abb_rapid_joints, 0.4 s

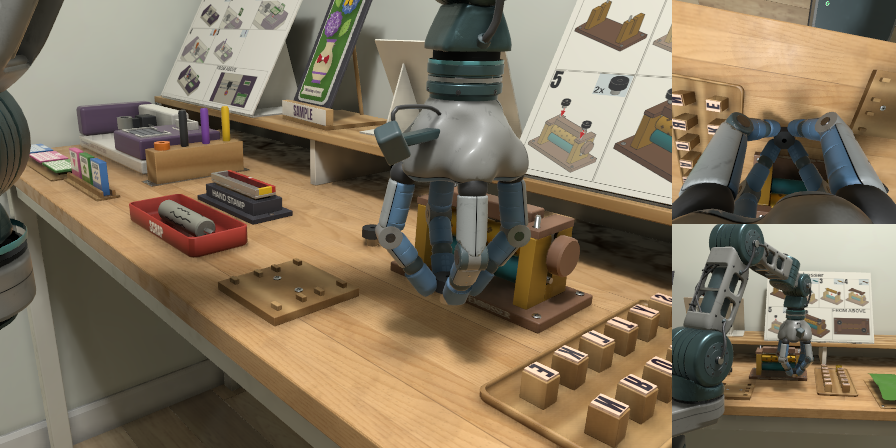R joints 50 -17 22 95 0 63 -84, 500 -350 65, 0 0 -100, 64 77 0, 20, tips 0 -20 156, 20 0 156, 0 20 156, -19 0 157. Torso joints 482. Base. Camera 87 -639 280, 65 69 -32, 73 -69 1
MoveAbsJ [50.3,-16.7,21.5,95.5,0.1,63.1,-84.2], vmax, fine, tool0;
g_MoveTo 20.4;
Set_thumb [0.0,-19.7,156.5];
Set_index [20.1,0.0,156.4];
Set_middle [0.0,19.7,156.3];
Set_ring [-19.2,0.0,156.9];
Set_torso [482.2];
Set_base [0.0,0.0,0.0];

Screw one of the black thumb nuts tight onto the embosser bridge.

MoveAbsJ [50.4,-19.4,27.9,72.0,1.9,80.4,-123.2], vmax, fine, tool0;
g_MoveTo 5.5;
Set_thumb [0.0,-6.8,150.7];
Set_index [-0.9,0.0,145.4];
Set_middle [0.0,-0.2,146.1];
Set_ring [2.9,0.0,144.9];
